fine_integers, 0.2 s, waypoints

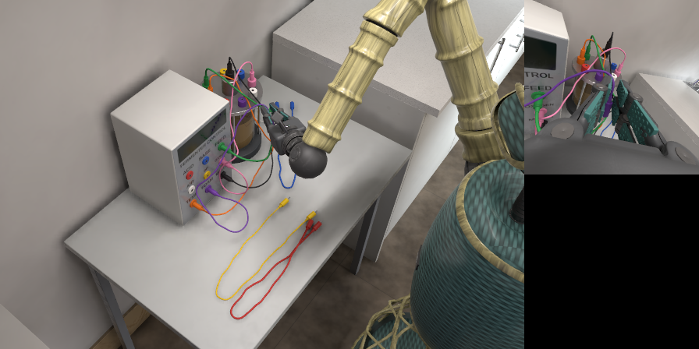R 646 -203 283, 61 -74 -26, -74 -66 13, 12. Base. Camera 357 805 1283, 19 -62 -76, -95 -31 2
64580,-20274,28271,19678,-7735,14121,1212,0,0,0

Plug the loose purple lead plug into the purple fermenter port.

67366,-23609,30547,18482,-7417,15570,0,-3,0,-2
